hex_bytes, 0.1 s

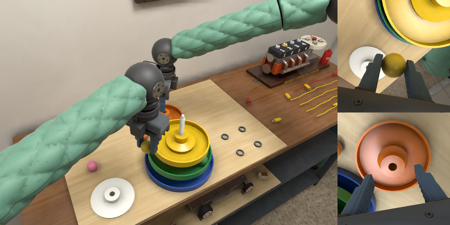R -1 588 707, 0 100 0, 19 0 98, 62. L -45 514 434, 0 100 0, 86 0 -52, 34. Camera 686, 2 67 74, 100 -3 0

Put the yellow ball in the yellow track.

7FB7FB7FF8008008006F8847844809800800800B8F
